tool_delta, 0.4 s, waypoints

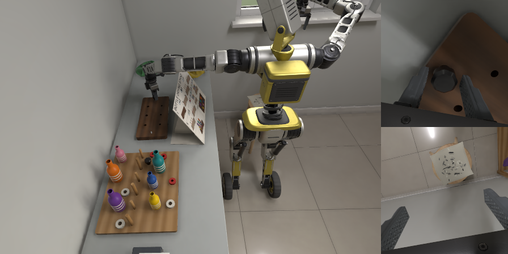R 622 641 1429, 0 100 0, -100 0 -1, 110. L -285 945 1189, 1 100 0, 44 -1 -90, 46. Base. Camera 1003, -4 73 69, 100 5 0

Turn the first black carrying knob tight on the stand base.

R500500500 L500499500500499400500 B500500500
